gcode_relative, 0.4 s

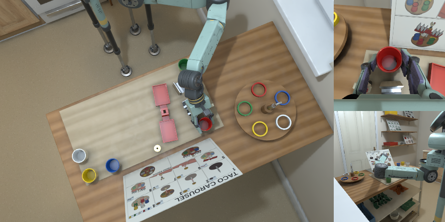R 853 -102 63, 65 -11 -76, -16 -99 0, 55. Base. Camera 849 -309 1120, -13 11 -99, 62 78 0

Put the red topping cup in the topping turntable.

G91 G1 X5.4 Y44.9 Z65.1 A0.0 B0.0 C3.0 S46.9
